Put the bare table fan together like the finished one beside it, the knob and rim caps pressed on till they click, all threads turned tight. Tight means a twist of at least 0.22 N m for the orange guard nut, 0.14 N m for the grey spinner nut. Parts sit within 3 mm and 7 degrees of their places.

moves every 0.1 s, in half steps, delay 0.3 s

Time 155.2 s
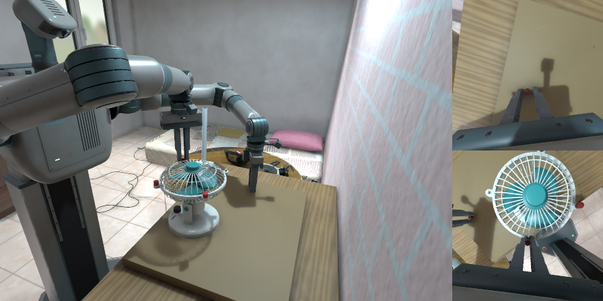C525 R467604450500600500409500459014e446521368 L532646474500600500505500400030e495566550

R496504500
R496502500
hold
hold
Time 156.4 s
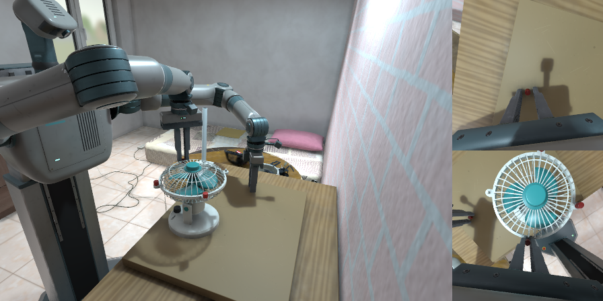C525 R467604450500600500409500459014e446521369 L532646474500600500505500400030e495566550

hold
hold
R496498500500500500516 L498498500500500500470
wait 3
R498496500 L496494500
R498484500 L496482498
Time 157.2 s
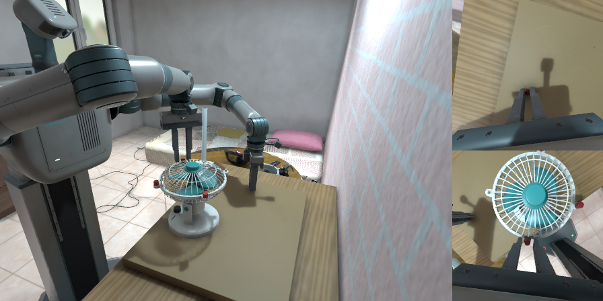C525 R467604450500600500409500459030e446521369 L532646474500600500505500400014e495566550

R496466498 L494464495
R495436491 L489440487500498500500
R490412479 L479418475500496500500
R482398448 L467400456500490500500
R472400414 L455388438500482500500
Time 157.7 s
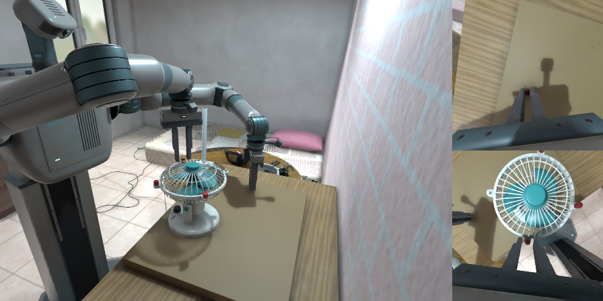C525 R467601450500600500409500459030e445519368 L532643474500600500505500400014e495564550

R463420379 L446384427502476500500
R456446358e463484417 L439386419502474500500e537460442
R453474346e437492362 L435388416500472502500
R451492343e430504357 L435390416500470502500
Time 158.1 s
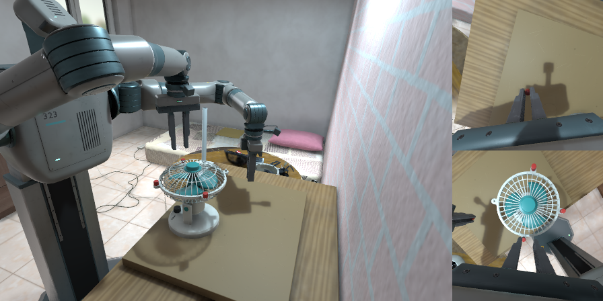C525 R464585441500600500409500459030e438511357 L527627467500600500512499401014e498560546

R450502341e420514354 L433392416500470502500
R450504341e415524359 L433396414500472500500
R450506341e409530367 L439406419500478500500
R452506340e400534372 L446422429500482500500
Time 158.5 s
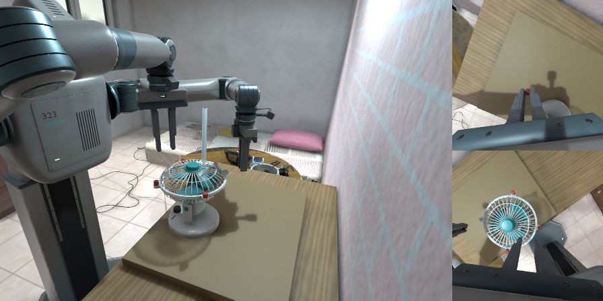C525 R458581417500600500409501459030e427510333 L517610454500600500528500404014e504553535

R452506341e391534379 L454442442500488502500
R453506346 L465460456
R455506362 L475482471500496500500
R461506383 L484498482500498500500
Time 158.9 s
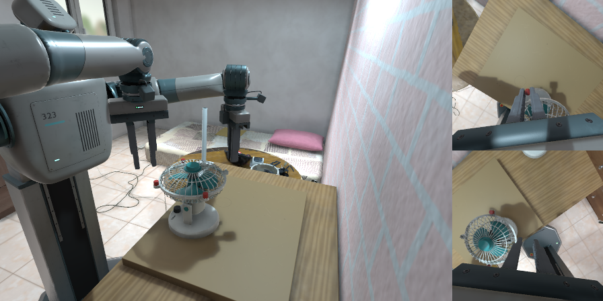C525 R450582391500600501409501458030e411515311 L508595441501600500540500408014e509546523

R470504410 L491508493
R481502435 L496508498
R488500460
R492500479
